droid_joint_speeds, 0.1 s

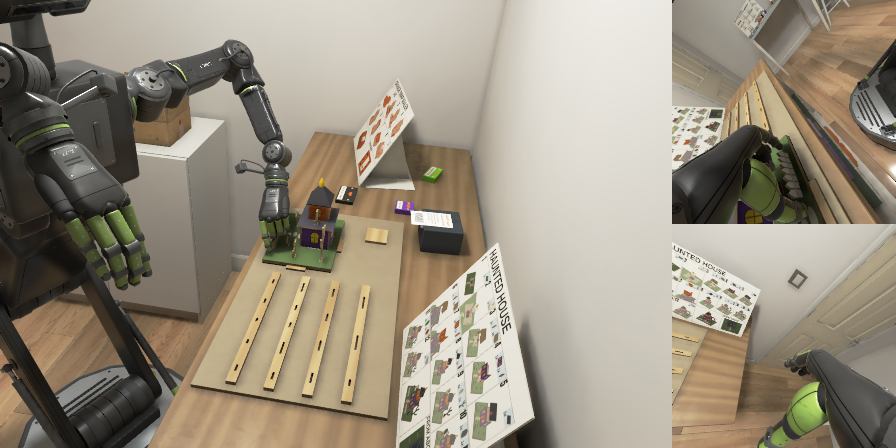R joints 102 46 -66 95 -107 97 -136, 534 -227 428, 0 0 -100, 100 0 0, 96, tips 15 -12 123, 21 106 124, 4 106 125, -13 107 122, -28 104 102. L joints 53 99 -95 116 122 -24 -86, 288 385 42, 15 8 -98, -43 90 1, 56, tips 15 2 124, 15 -95 125, 6 -43 74, -10 -40 66, -22 -39 59. Torso joints 454. Base. Camera 1039 -524 806, -45 73 -52, 83 56 7

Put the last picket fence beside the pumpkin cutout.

[0.00, 0.00, 0.00, 0.00, 0.00, 0.00, 0.00, 0.00, 0.000, 0.000, 0.000, 0.000, 0.000, 0.000, 0.000, 0.000, 0.000, 0.000, 0.000, 0.000, 0.000, 0.000, 0.000, 0.01, 0.09, 0.10, 0.08, -0.07, -0.08, 0.12, 0.41, 0.000, 0.000, 0.000, 0.000, 0.000, 0.000, 0.000, 0.000, 0.000, 0.000, 0.000, 0.000, 0.000, 0.000, 0.000, 0.000, 0.000, 0.000, 0.00]
